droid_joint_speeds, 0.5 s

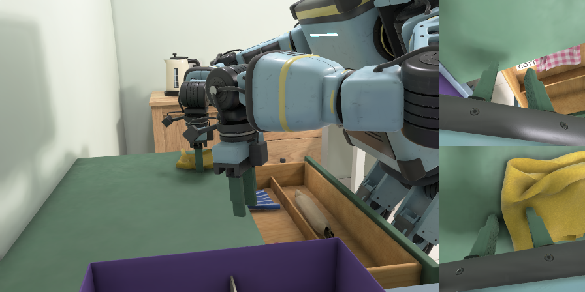R joints 95 29 -89 99 70 -88 72, 474 -119 794, 0 -6 -100, -3 -100 6, 40. L joints 90 63 -73 118 78 -95 19, 418 316 864, -7 5 -100, -57 -82 0, 38. Torso joints 416. Base. Camera 526 922 1153, -10 -95 -28, -99 12 -4

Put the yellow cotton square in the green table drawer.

[0.01, 0.01, -0.01, 0.01, -0.01, -0.03, 0.00, 0.80, 0.00, 0.00, 0.00, 0.00, 0.00, 0.00, 0.00, 0.65, 0.000, 0.000, 0.000, 0.000]
